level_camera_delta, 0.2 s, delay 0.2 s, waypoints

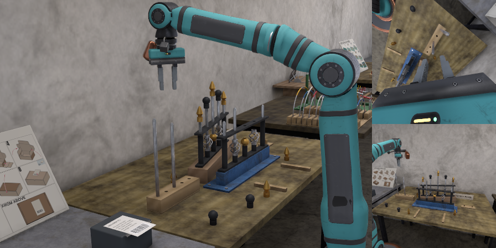R -66 238 1536, 0 100 0, -98 0 -20, 30. Base. Camera 1410, -1 23 97, 100 3 0

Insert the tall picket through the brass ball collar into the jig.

R450550450499501501500 B500500500
